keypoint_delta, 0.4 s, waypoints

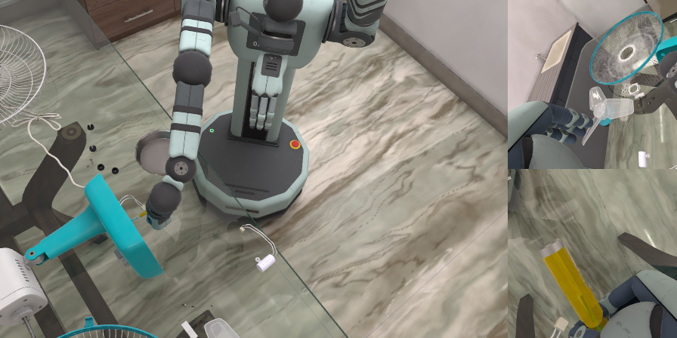R -156 1079 504, -58 60 55, 38 80 -46, 0, tips 15 33 103, 15 40 103, 5 39 51, -9 36 47. L 84 710 569, 0 100 0, 13 0 99, 81, tips 13 10 103, 18 -89 104, 3 -89 105, -11 -90 102. Camera 1133, 9 86 51, 99 -11 0

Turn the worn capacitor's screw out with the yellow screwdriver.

R501511494491474512489476515t502527486i505479487m500499502r500500500 L499500499
